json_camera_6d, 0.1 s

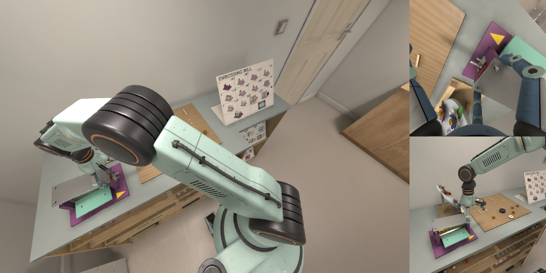R -416 155 598, 0 57 82, -84 44 -31, 131, tips 0 -110 128, 48 27 147, -49 27 147. Base. Camera 690, 0 -57 -82
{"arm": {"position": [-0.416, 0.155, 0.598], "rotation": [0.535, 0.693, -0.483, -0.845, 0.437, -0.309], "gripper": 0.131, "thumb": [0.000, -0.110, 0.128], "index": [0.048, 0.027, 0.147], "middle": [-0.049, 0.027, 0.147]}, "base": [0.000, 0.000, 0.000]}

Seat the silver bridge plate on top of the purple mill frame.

{"arm": {"position": [-0.416, 0.154, 0.598], "rotation": [0.535, 0.693, -0.483, -0.845, 0.437, -0.309], "gripper": 0.115, "thumb": [0.000, -0.110, 0.128], "index": [0.032, 0.021, 0.146], "middle": [-0.034, 0.021, 0.146]}, "base": [0.000, 0.000, 0.000]}
